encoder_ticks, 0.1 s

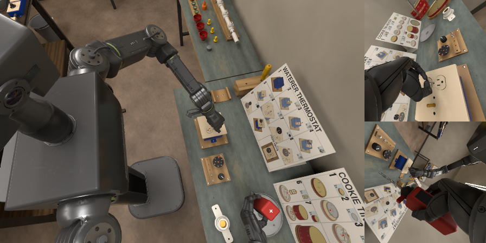R joints 40 72 -66 97 -14 46 -9, 494 -229 291, 79 56 -26, -58 82 0, 36, tips 19 10 104, 17 59 106, 2 57 106, -10 55 102, -24 83 88. L joints 55 48 -94 103 44 -31 9, 458 118 111, 11 6 -99, -50 87 0, 0, tips 15 -30 90, 16 -46 92, 5 -38 52, -8 -35 49, -17 -34 46. Torso joints 939. Base. Camera 286 -184 953, 3 40 -92, 98 -20 -6
2508,2866,1298,3155,1885,2576,1948,36,19,10,104,17,59,106,2,57,106,-10,55,102,-24,83,88,2668,2593,981,3216,2553,1696,2155,0,15,-30,90,16,-46,92,5,-38,52,-8,-35,49,-17,-34,46,939,0,0,2048

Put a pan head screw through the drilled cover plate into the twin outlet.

2509,2867,1298,3157,1884,2576,1949,21,15,38,98,17,45,102,3,48,103,-11,52,101,-24,83,88,2664,2591,981,3212,2549,1699,2155,0,16,-35,88,17,-41,90,5,-38,52,-8,-35,48,-16,-34,47,939,0,0,2048
